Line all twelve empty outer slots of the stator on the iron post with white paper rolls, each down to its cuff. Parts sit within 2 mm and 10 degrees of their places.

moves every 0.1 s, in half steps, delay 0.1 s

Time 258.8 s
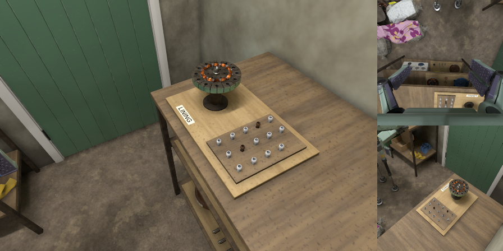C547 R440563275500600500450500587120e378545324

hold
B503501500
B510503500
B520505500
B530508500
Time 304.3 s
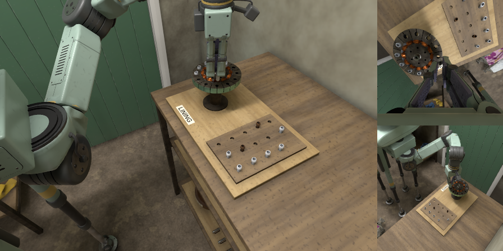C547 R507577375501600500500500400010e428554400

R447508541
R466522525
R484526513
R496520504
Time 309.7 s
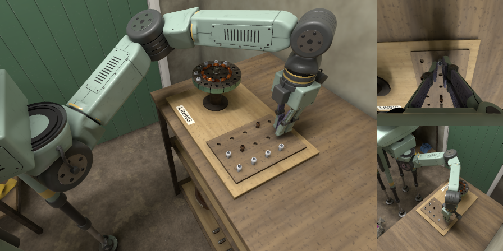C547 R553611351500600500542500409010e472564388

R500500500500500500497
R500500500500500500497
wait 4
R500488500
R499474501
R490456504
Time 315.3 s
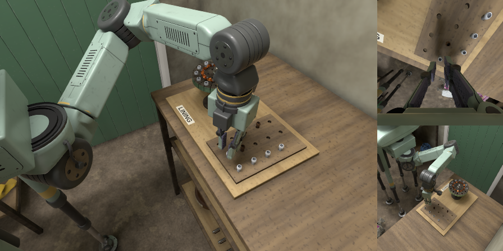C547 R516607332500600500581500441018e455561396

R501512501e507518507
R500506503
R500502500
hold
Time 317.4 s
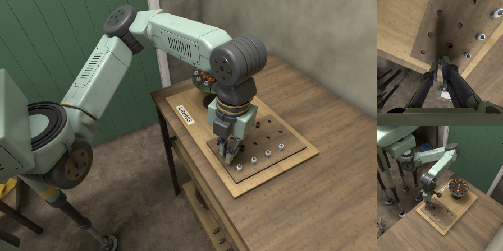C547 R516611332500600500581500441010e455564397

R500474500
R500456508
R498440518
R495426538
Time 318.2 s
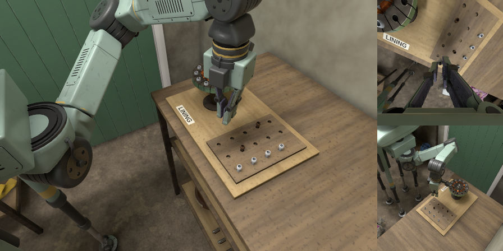C547 R514586348500600500581500441010e446558398

R491444590
R489462586e465494507
R491478582e455484503
R494502562e460490503
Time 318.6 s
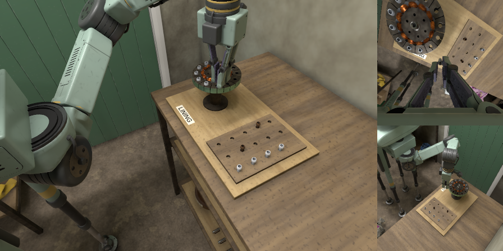C547 R512577367500600500581500441010e438556399

R497520537
R498526518
R500520506
R500512500
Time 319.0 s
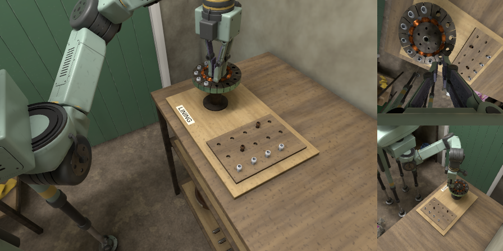C547 R511582372500600500581500441010e435558401

R500506500
hold
hold
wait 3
R500508500
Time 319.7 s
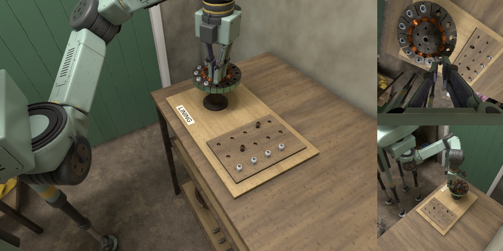C547 R511582372500600500581500441010e434558401

R500518500
R500524500
R500526500
R500520500
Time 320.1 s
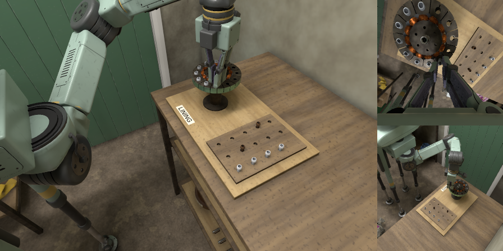C547 R511587372500600500581500441010e434560402

R500514500500500500504
hold
hold
hold
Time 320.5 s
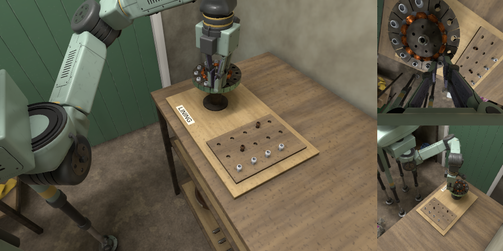C547 R511589372500600500581500441014e434561402

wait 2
R500490500
R503478497500500500504
R514470483
R529470463
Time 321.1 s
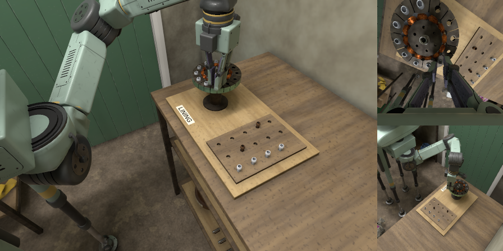C547 R512586371500600500581500441015e435559401

R547488440
R561512423
R566530418
R566540418499500499500e578506474
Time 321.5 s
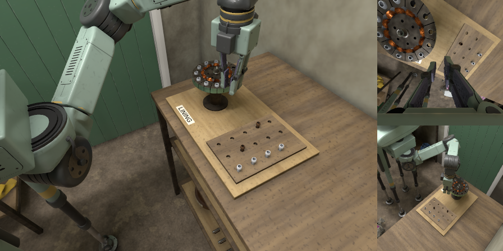C547 R523585357499600501581501441018e450554395

R563548421
R561556423
R553558434
R544560445
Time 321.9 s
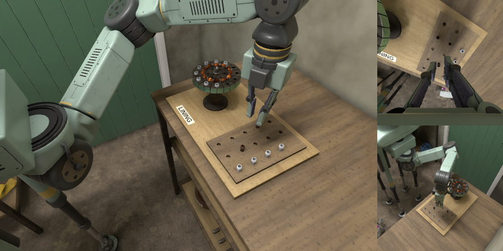C547 R536595341499600500581501441018e465557389

R529556463
R516546479
R507532490
R501520499
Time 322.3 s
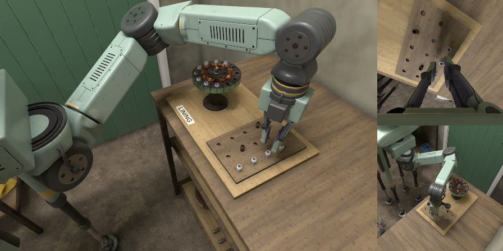C547 R542606334500600500581500441018e470561387

R499512501
R500506503
R501504501
hold
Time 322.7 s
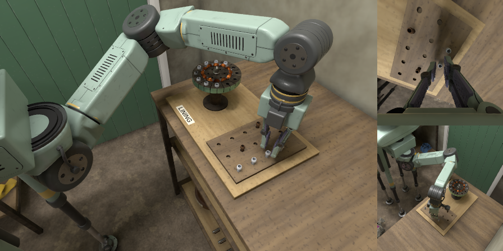C547 R542609334500600500581500441018e470561388

hold
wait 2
R499508499
R499518499500500500490
R500516500
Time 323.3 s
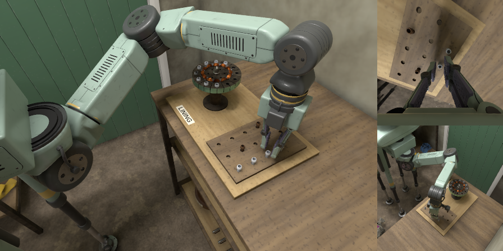C547 R542610334500600500581500441018e470562388

hold
hold
hold
hold
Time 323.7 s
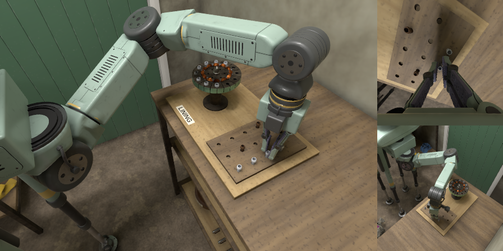C547 R542611334500600500581500441010e470562388

R500500500500500500497
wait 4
R500490500
R500476500
R499458510
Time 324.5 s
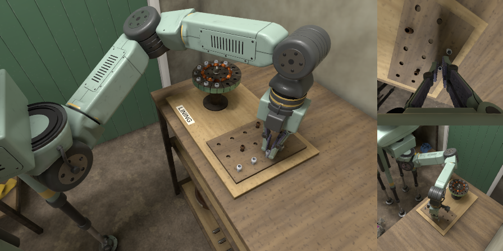C547 R542609334500600500581500441010e470561388

R494446523
R488436545
R485434565e467486512
R482438576e463490517
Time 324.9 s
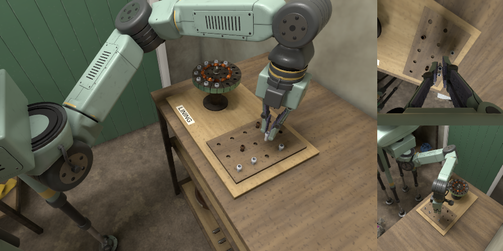C547 R540596343500600500581500441010e465557389

R482446582
R481450586
R480456588
R478460592
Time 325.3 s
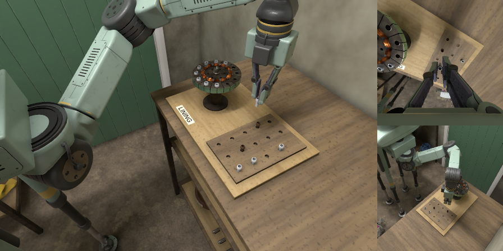C547 R535585361500600499581499441010e456555393

R477464590
R478468595
R478474592
R480484588
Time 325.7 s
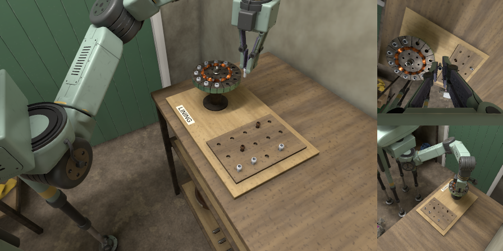C547 R530578381500600499581499441010e449554395

R481496580
R487512558
R493522535
R497524517
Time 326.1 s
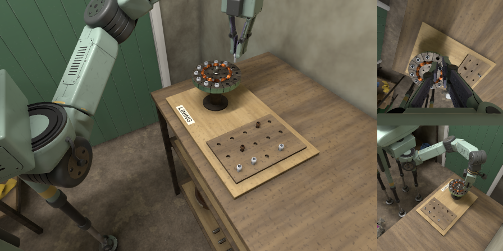C547 R527579394500600500581500441010e445556397

R499518504
R500512500
R500506500
hold
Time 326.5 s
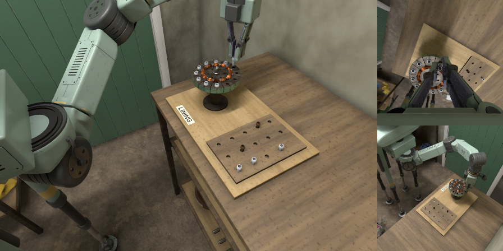C547 R527582395500600500581500441010e445558398

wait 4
R500510500
R501518501
R501524501
R500526500
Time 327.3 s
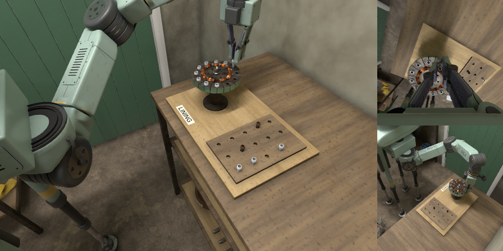C547 R527585395500600500581500441010e444559399

R500522500
R500514500500500500504
hold
hold
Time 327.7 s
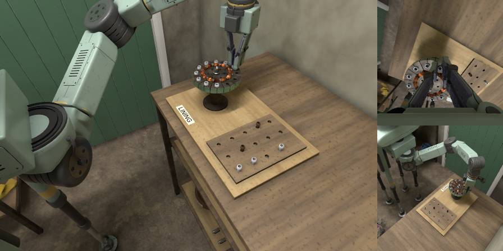C547 R527589395500600500581500441013e443561400

R500500500
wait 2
R500490500
R501478496500502500504
R509468477500506500500e518490490
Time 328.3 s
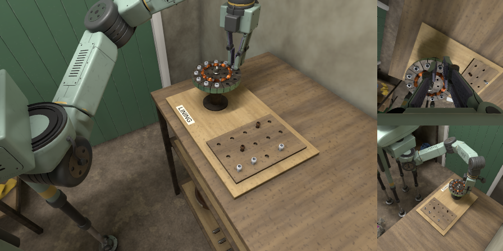C547 R527586395500600500580500441014e444560400

R519468456500512500500
R530484428500516500500
R539504408500518500500
R543518398500518500500
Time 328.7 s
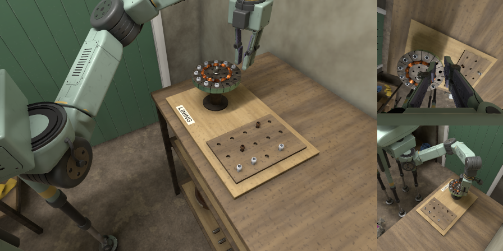C547 R533583381500600500574500432018e452558396

R542526400500516500500
R542532403500516500500
R540538404500516500500
R540544407499516499500
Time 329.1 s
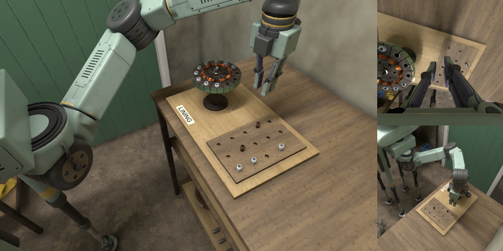C547 R542590359500600501565501424018e464559391

R539548411499516499500
R536552417499518499500
R529552429500518500500e547530479
R519548453500516500500
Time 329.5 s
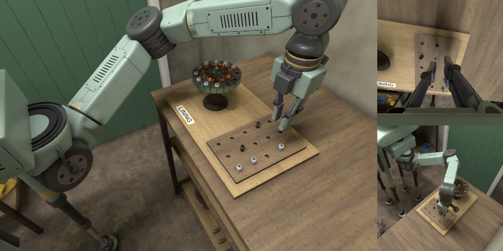C547 R550600342500600501554501416018e475563385

R512544472499514499500
R506532489499510499500
R501520496
R500512500
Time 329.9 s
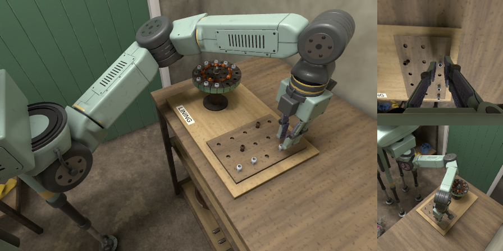C547 R552608338500600500548500412018e477567385

hold
R500502500
R500502500
hold
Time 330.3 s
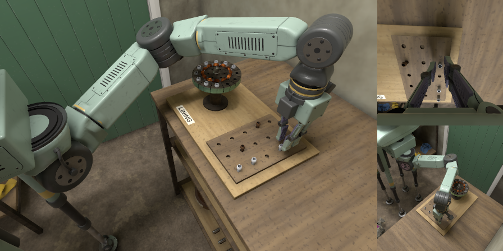C547 R552609338500600500548500412018e477568385

hold
hold
R500508500
R500518500500500500490
R500516500
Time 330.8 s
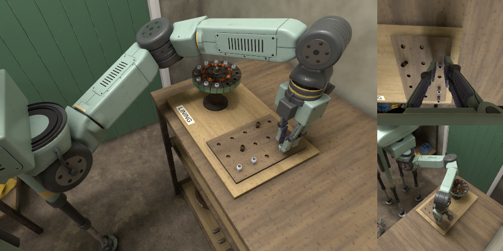C547 R552611338500600500548500412018e477569386

R500506500
hold
hold
hold
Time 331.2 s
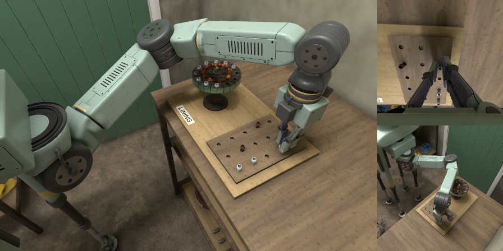C547 R552611338500600500548500412010e477569386

R500500500500500500497
R500500500500500500497
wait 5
R500488500
R499474501
R496456510
R491444523
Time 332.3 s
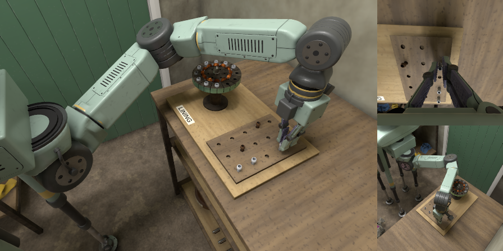C547 R551608338500600500548500412010e477567385

R481432541
R473428561
R467430575
R464440578
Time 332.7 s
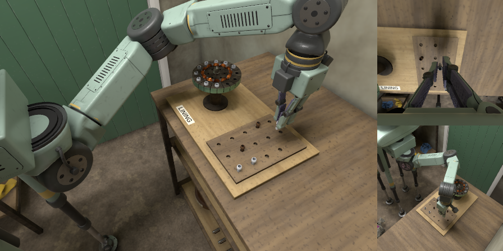C547 R547593349500600500548500412010e469561388

R463446582
R461450586
R460458587
R460464590
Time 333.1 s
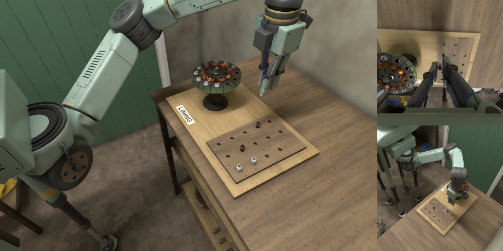C547 R539582366500600500548500412010e459557392

R461476586
R466490576
R476508558
R484522538
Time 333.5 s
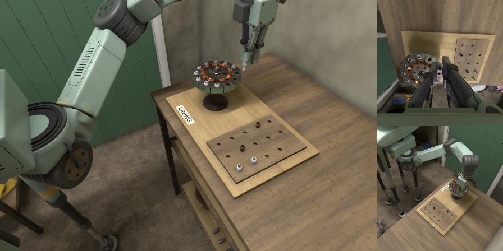C547 R531577384500600500548500412010e450558396

R491524517
R497520506
R500512500
R501508499
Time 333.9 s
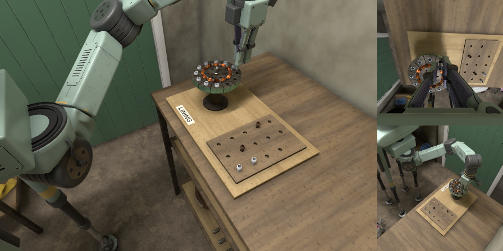C547 R529582387500600500548500412010e448560398

hold
hold
hold
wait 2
R500508500
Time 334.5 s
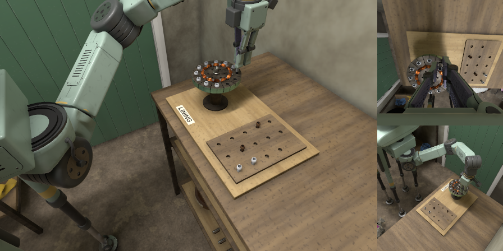C547 R529582387500600500548500412010e448560398

R500516500
R501524501
R500526500
R500522500
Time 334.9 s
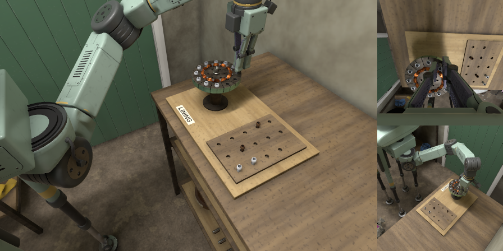C547 R529587387500600500548500412010e447562400

R500514500500500500504
hold
hold
hold
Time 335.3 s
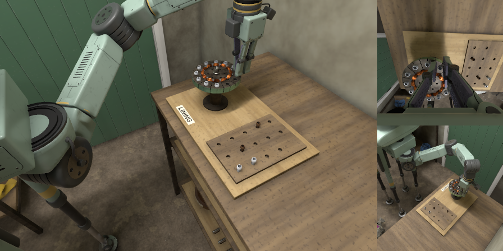C547 R529589387500600500548500412014e447563400

hold
hold
hold
R500490500
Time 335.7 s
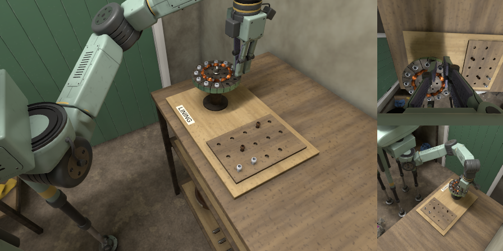C547 R529589387500600500548500412014e447563400

R500478497500500500504
R502468479500508500500
R503466455500516500500
R505480425500518500500
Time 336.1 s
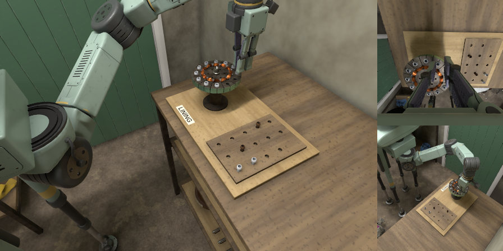C547 R530583382500600500543500410018e449560398

R505498402500518500500
R508514391500520500500
R506524393500520500500
R506530395497520500500
